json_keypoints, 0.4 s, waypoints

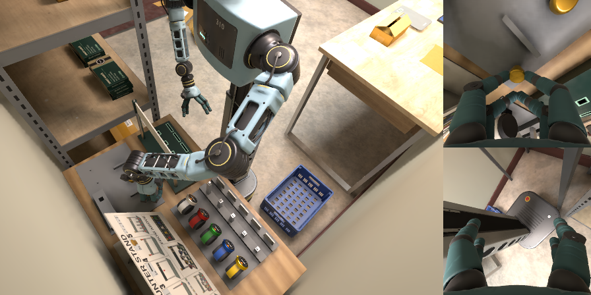R 63 -168 762, 6 61 -79, 63 -64 -45, 112, tips 19 -66 131, 19 66 131, -19 66 131, -19 -66 131. L 457 164 890, -10 10 -99, -70 -72 0, 18, tips 19 17 130, 19 -18 131, -19 -5 127, -19 6 127. Base. Camera 555 580 1880, -36 -39 -85, -82 57 9
{"right": {"points": [56.6, -241.5, 857.0, 22.0, -126.2, 791.8, 104.4, -210.2, 732.6], "thumb": [18.6, -66.0, 131.1], "index": [18.6, 65.9, 131.1], "middle": [-18.6, 65.9, 131.1], "ring": [-18.6, -65.9, 131.1]}, "left": {"points": [468.6, 152.3, 1008.5, 443.2, 150.2, 889.7, 469.9, 177.8, 889.7], "thumb": [18.6, 16.9, 130.2], "index": [18.6, -17.6, 130.6], "middle": [-18.6, -5.0, 126.6], "ring": [-18.6, 5.9, 126.8]}, "base": [0.0, 0.0, 0.000]}

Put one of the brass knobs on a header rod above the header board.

{"right": {"points": [56.4, -240.9, 857.2, 22.0, -125.8, 791.7, 104.4, -209.9, 732.8], "thumb": [18.6, -65.8, 131.2], "index": [18.6, 65.7, 131.2], "middle": [-18.6, 65.7, 131.2], "ring": [-18.6, -65.7, 131.2]}, "left": {"points": [463.9, 153.4, 1114.9, 444.1, 159.0, 996.1, 462.2, 173.9, 996.1], "thumb": [18.6, 1.3, 124.1], "index": [18.6, 7.9, 118.6], "middle": [-18.6, 7.6, 120.0], "ring": [-18.6, -6.1, 120.8]}, "base": [-0.3, -0.1, 0.000]}
